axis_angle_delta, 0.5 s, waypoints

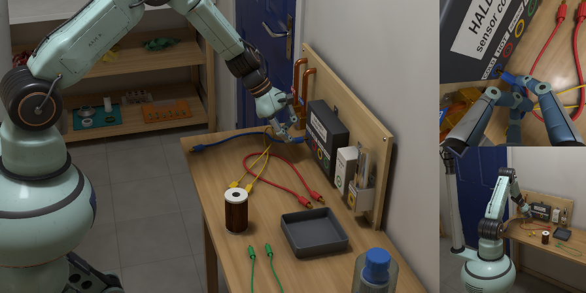R 622 -19 78, 43 -35 -83, -87 9 -49, 18, tips 0 25 111, 11 8 149, -7 10 148. Base. Camera -28 -1247 920, 28 80 -53, 93 -35 -3

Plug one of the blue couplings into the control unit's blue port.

position: 0.6 -0.1 0.0; rotation: 0.11 0.81 0.58 0.9; gripper: 0.5; thumb: 0.0 0.0 -0.1; index: -1.4 -0.7 -0.7; middle: 1.2 0.1 -0.5
